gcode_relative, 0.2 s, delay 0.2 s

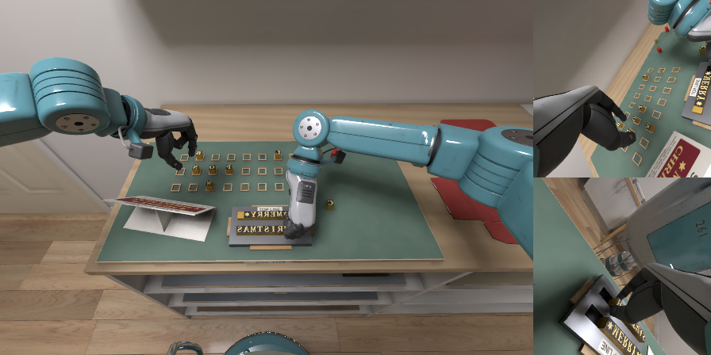R 372 -48 47, -3 29 -96, -100 -1 3, 5, tips 15 32 125, 15 60 126, 7 45 64. L 477 171 166, 0 0 -100, -89 46 0, 14, tips 15 -26 124, 15 -67 126, 6 -43 74. Base. Head 0 52. Camera 143 0 519, 62 0 -78, 0 -100 0

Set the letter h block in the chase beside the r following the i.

T1 G91 G1 X-0.3 Y-0.1 Z4.9 A0.0 B0.0 C0.0 S9.0
T1 M100 (thumb) -0.2 -2.4 -0.2
T1 M100 (index) -1.1 2.9 0.2
T2 G91 G1 X0.0 Y0.0 Z0.0 A0.0 B0.0 C0.0 S18.1
